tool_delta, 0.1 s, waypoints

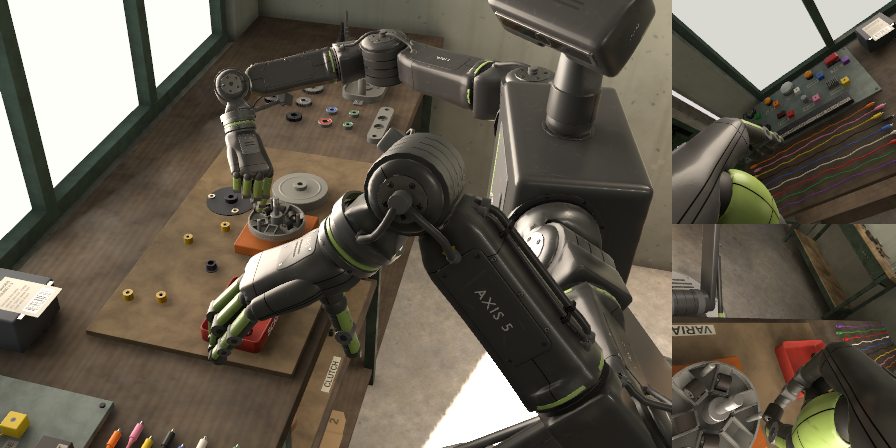R -142 852 1224, -7 99 -8, 43 -4 -90, 3, tips 15 33 124, 16 58 125, 7 44 64, -10 42 58, -21 41 52. L -38 518 520, 0 100 0, 99 0 -12, 96, tips 15 12 123, 21 -106 124, 4 -106 125, -13 -107 122, -28 -104 102. Base. Camera 976, 1 59 81, 100 -1 0

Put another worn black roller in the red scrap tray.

R473539487499499499497t501506498i501493498m500500500r500500500l501499502 L500500501 B500500500
